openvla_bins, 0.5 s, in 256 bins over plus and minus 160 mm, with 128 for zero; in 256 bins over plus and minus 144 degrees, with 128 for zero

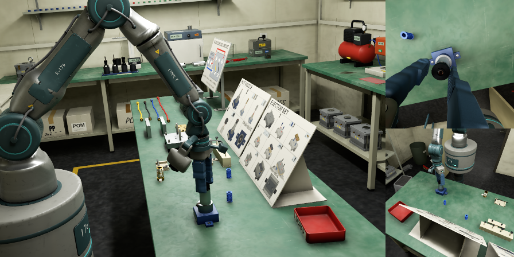R 28 185 1297, 6 95 30, -37 30 -88, 44. Base. Camera 684, -7 -95 -30

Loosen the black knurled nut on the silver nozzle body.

118 126 137 131 171 141 124 128 128 128
